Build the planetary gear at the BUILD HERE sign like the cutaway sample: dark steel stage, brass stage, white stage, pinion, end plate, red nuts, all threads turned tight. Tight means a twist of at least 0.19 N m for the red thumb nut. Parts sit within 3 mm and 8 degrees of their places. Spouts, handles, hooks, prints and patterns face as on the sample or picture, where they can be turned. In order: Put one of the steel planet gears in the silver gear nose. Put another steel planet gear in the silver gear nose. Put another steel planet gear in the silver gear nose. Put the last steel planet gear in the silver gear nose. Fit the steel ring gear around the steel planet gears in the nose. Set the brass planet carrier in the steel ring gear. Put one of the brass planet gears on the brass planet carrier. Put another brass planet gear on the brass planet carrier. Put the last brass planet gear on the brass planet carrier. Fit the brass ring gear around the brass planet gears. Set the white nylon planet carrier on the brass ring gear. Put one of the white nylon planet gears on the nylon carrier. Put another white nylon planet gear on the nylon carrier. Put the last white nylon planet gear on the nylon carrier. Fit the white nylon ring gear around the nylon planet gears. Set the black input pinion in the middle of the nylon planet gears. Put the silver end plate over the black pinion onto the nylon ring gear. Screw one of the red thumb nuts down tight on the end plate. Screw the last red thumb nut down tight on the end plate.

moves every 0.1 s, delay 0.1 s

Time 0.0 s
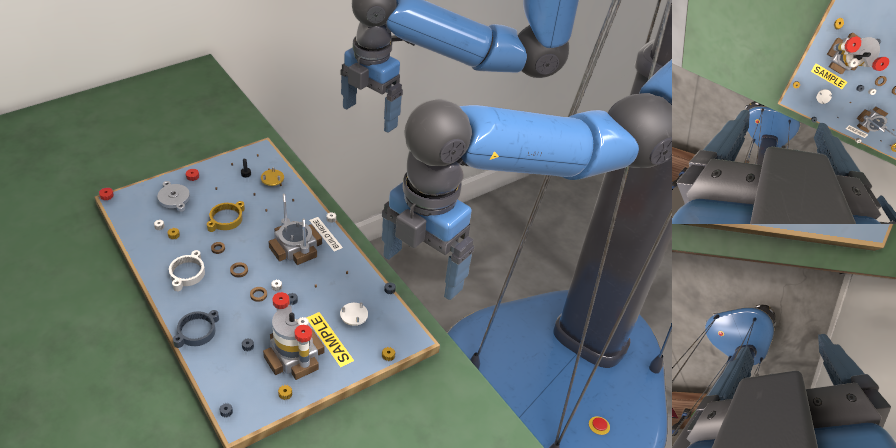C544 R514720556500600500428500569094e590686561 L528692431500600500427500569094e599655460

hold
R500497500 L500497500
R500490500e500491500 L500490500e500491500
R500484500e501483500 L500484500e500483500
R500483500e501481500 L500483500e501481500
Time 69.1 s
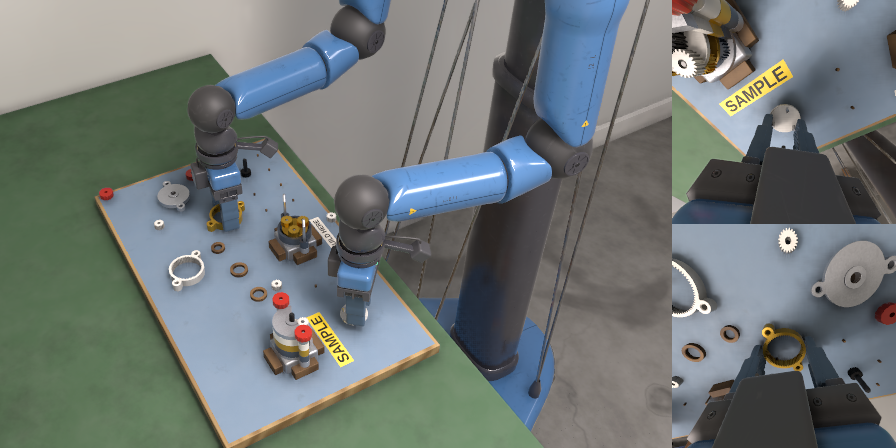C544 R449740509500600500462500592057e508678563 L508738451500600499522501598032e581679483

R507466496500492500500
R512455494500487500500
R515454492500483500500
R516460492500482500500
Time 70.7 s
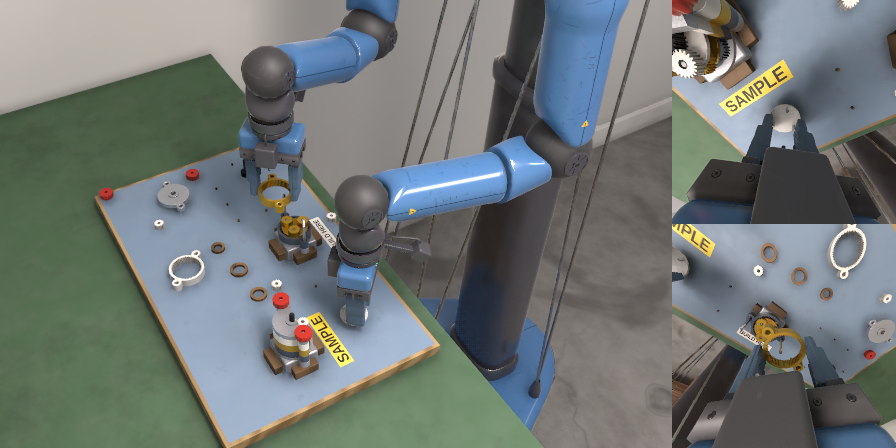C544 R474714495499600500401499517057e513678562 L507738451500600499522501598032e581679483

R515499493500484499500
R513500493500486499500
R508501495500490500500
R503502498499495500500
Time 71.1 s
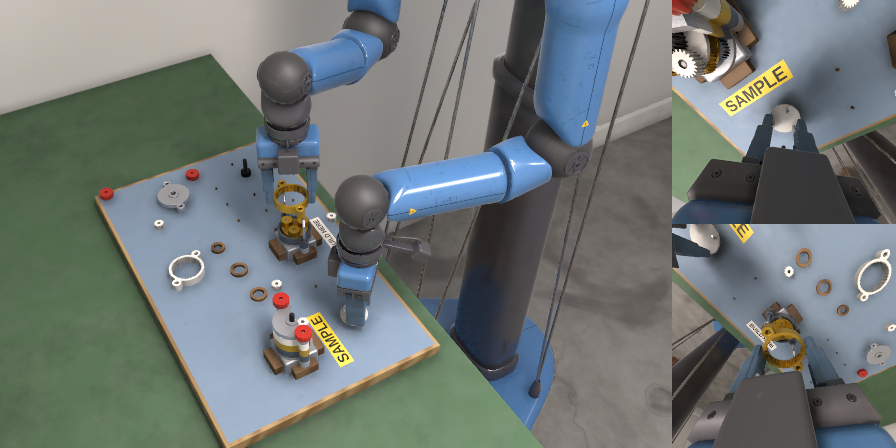C544 R480714492500600500400500493057e514678561 L508738451500600499522501598032e581679483

R501501500
R501500500500500500500
hold
R500499500
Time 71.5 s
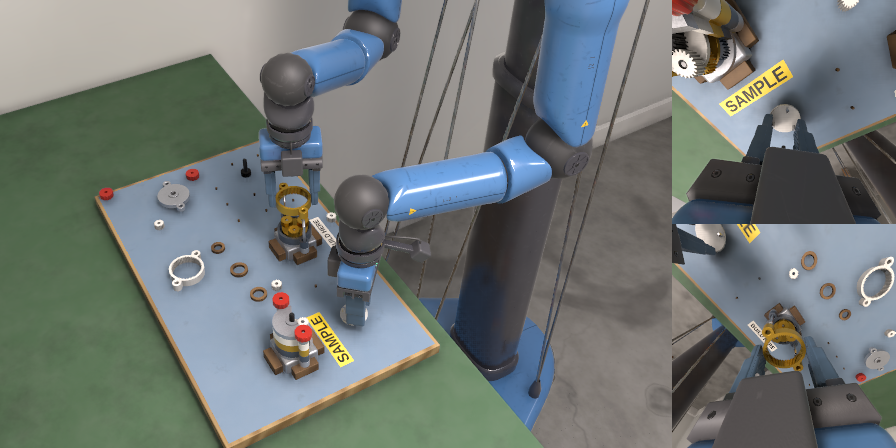C544 R481715492500600500400500491057e514679561 L507738451500600499522501598032e581679483

hold
R500501500
R500503500
R500505500
R500506500
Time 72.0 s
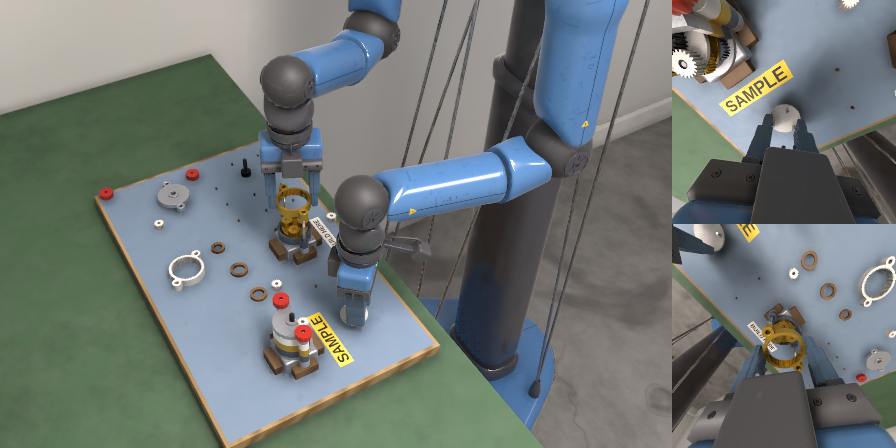C544 R481716492500600500400500491057e514679561 L508738451500600499522501598032e581679483

R500511501
R500516501
R500517500
R500516500
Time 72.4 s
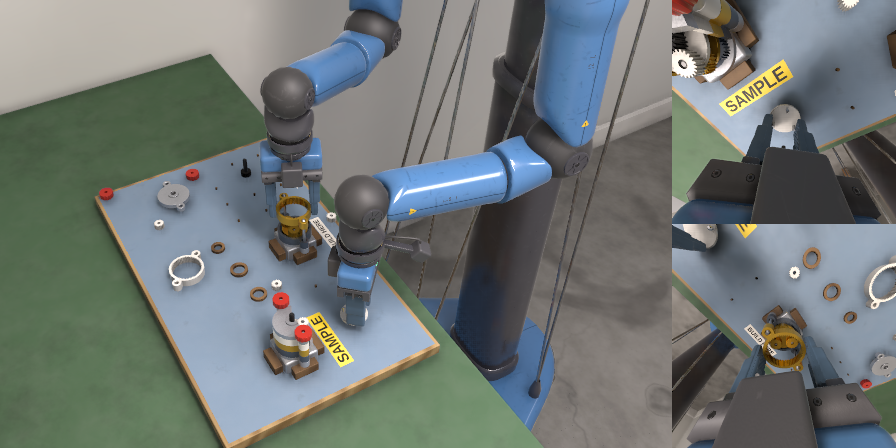C544 R481722492500600500400500491057e515679562 L508738451500600499522501598032e581679483

R500513500
R500509500
R501507500
R501506500
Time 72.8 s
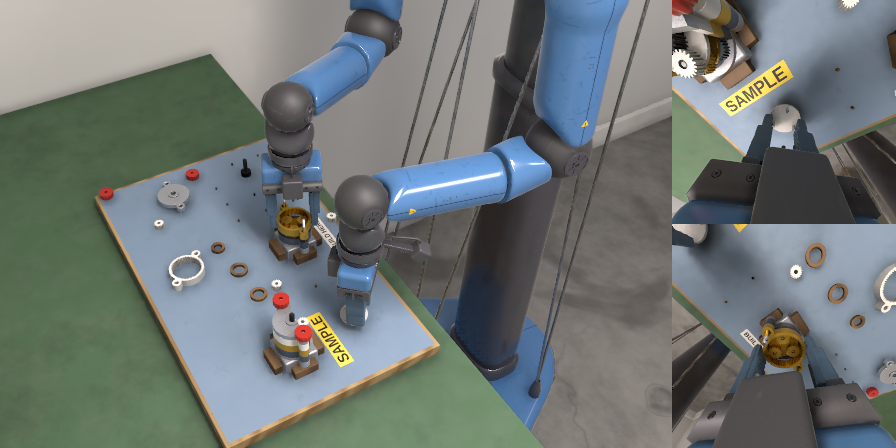C544 R481727492500600500400500491057e515679563 L507738451500600499522501598032e581679483

R500503500
hold
hold
R500500500500500500510
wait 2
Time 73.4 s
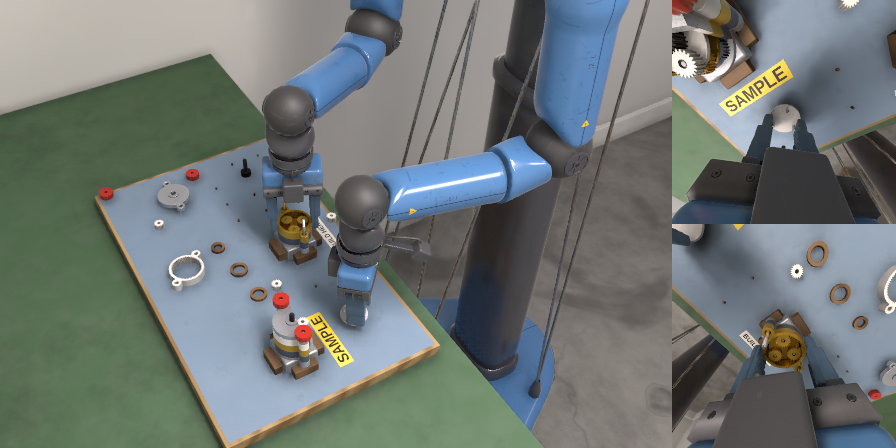C544 R481728492500600500400500491057e515679564 L508738451500600499522501598032e581679483

hold
hold
hold
R500495500 L500495500
R500486500 L499487501
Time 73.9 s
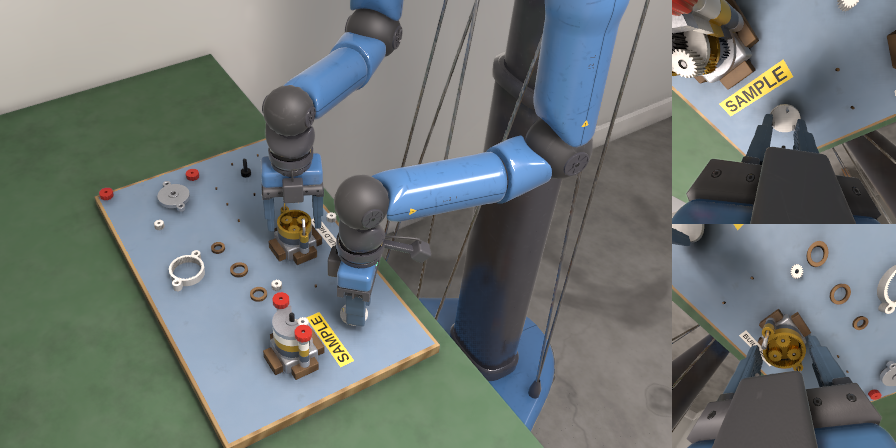C544 R481729492500600500400500491067e515679564 L508738451500600499522501598032e581679483

R494475502500498500500 L496476507500502500500
R483467504500495500500 L491465516500504500500
R469470506500491500460 L485460524500505500500
R456484509500487500500 L481461529501506500500
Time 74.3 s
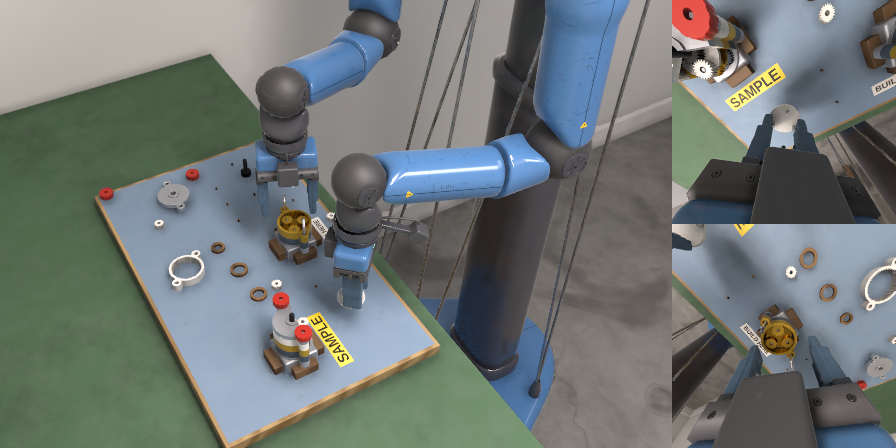C544 R476717493500600499401500486067e512678560 L505725456500600499526501597032e579679481

R447495511501485500500 L479466533501507501500
R444499511501484500500 L476471536500508503500
R445501511500484500500 L474480540500509504500
R446504511500484501500 L473490543500509502500
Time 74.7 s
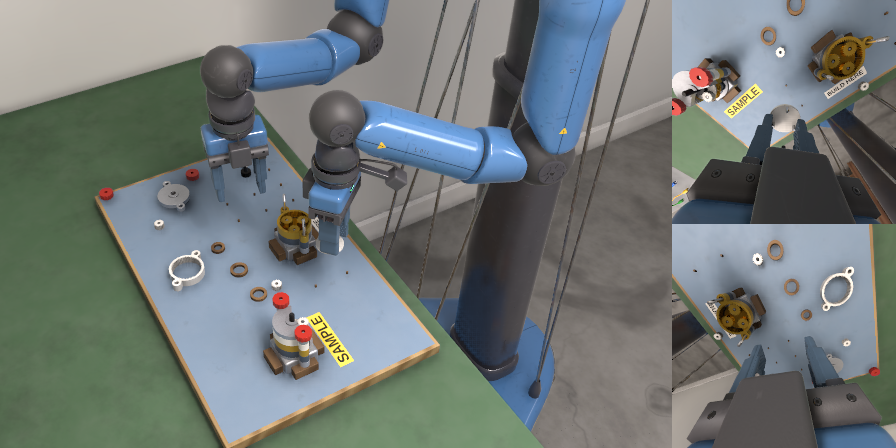C544 R453714497501600500407501463043e502676555 L495711471496600499536503593032e571679479

R449512510500484501500 L474498542501509500500
R453523509500486501500 L476502539501509499500
R457533509500488501500 L482511530500507497500
R461540508500488501500 L490524517500504497500
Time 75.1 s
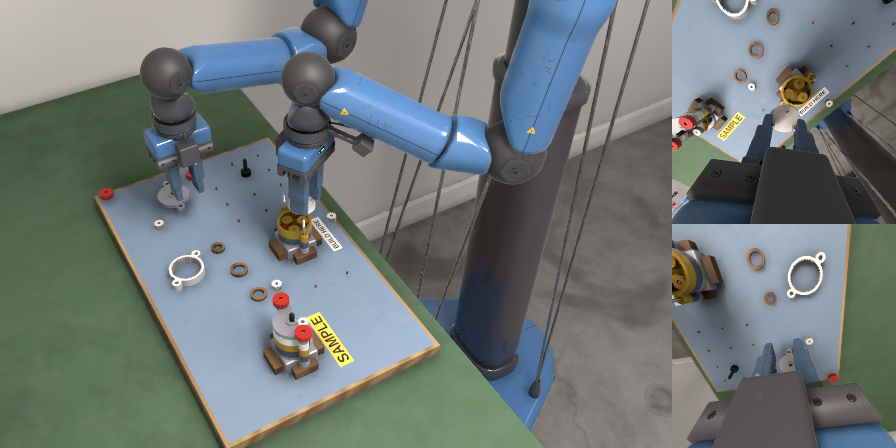C544 R434720501501600500416501446027e494673552 L485710486496600499547502588032e562679480

R470537506500491501500 L496527507500502498500
R483526503500495501500 L500521502
R493515500500497501500 L502512500
hold
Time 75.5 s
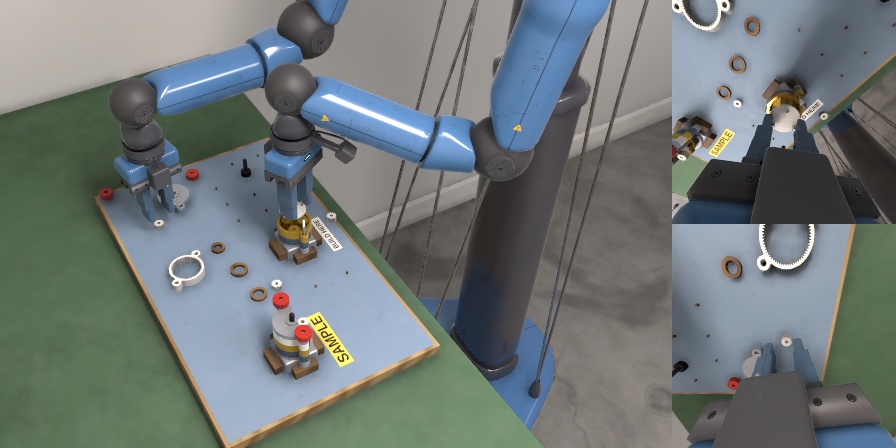C544 R420735504501600500424501434027e485669549 L482721491500600499551501586032e560679481

hold
hold
hold
hold
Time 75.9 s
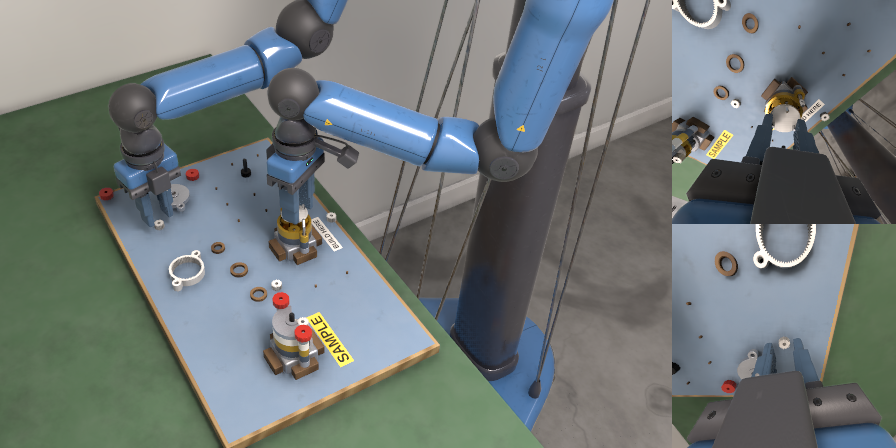C544 R420736503500600500425500434027e485669549 L483721491500600499551501586032e560679481

R500506500 L499503500
R500512501 L500506500
R500510501 L500507500
R500506500500500500473 L500507500
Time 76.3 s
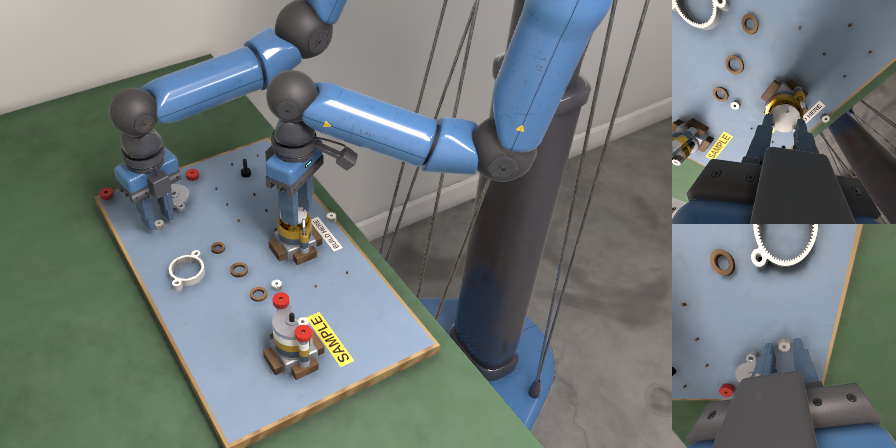C544 R420739504500600500425500434027e485669549 L482723491500600499551501586032e560679481

L500506500
R500501500 L500505499
L501504499
L501503500
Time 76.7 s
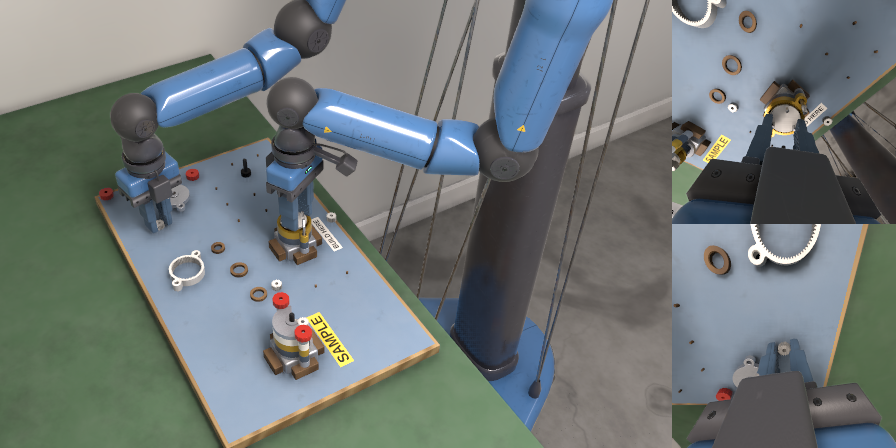C544 R420740504500600500425500434014e484669549 L482725491500600499551501586032e561679481

hold
hold
L500501500500500500510
L500501500501500500507
hold
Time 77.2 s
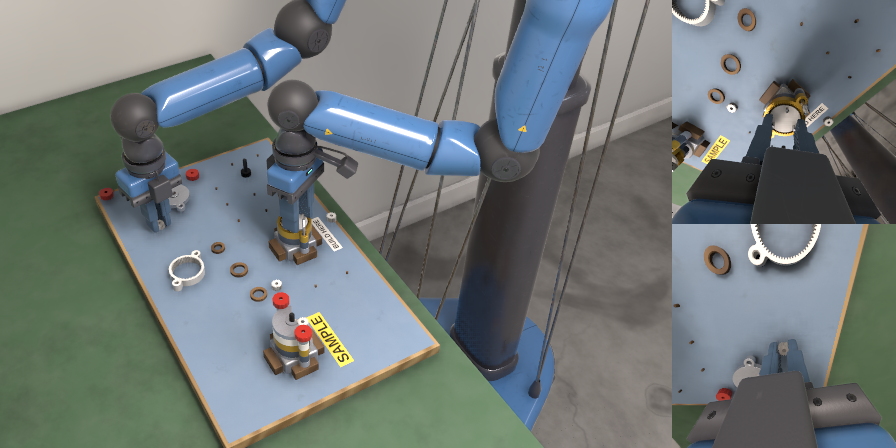C544 R420740504500600500425500434014e484669549 L483726491500600499551501586032e561679481

hold
hold
hold
R501495500 L500494500
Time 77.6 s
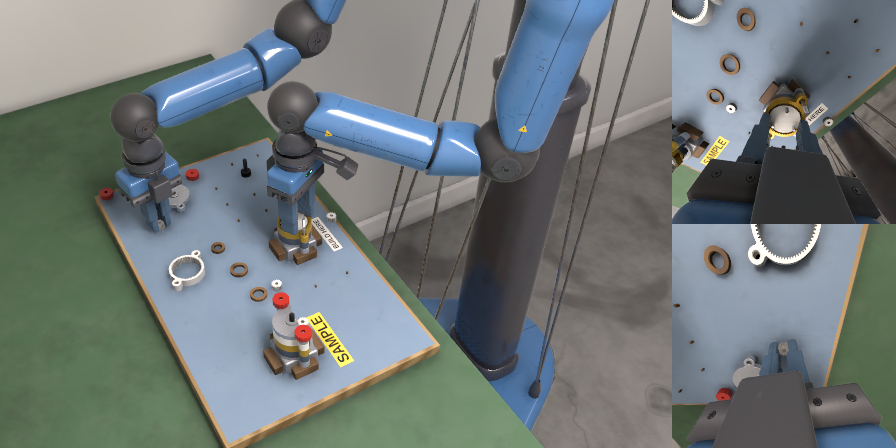C544 R420740504500600500425500434014e484669549 L483726491500600500551500586039e561679481

R502486500 L500485500
R508475498 L500475500
R519465495 L500468500
R530462492 L502472493500497500500
